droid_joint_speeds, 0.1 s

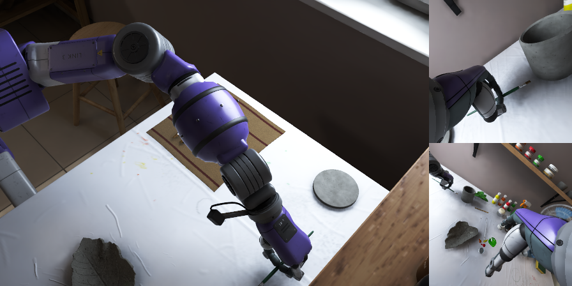R joints 162 16 -70 111 92 -109 94, 419 34 1026, 0 0 -100, 100 0 0, 96, tips 15 -12 123, 21 106 124, 4 106 125, -13 107 122. L joints -24 133 36 65 107 -30 22, 712 424 767, 5 1 -100, -99 -14 -5, 0, tips 18 -37 106, 19 -53 108, 6 -45 65, -10 -42 58. Torso joints 200. Base. Camera 874 123 1552, -48 39 -78, 63 77 0

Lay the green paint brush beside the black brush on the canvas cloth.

[0.00, 0.00, 0.00, -0.01, -0.01, 0.00, -0.01, 0.00, 0.000, 0.000, 0.000, 0.000, 0.000, 0.000, 0.000, 0.000, 0.000, 0.000, 0.000, 0.000, 0.75, -0.48, -0.40, 0.79, -0.47, -0.09, 0.32, 1.00, 0.000, 0.000, 0.000, 0.000, 0.000, 0.000, 0.000, 0.000, 0.000, 0.000, 0.000, 0.000, 0.000, 0.000, 0.000, 0.00]
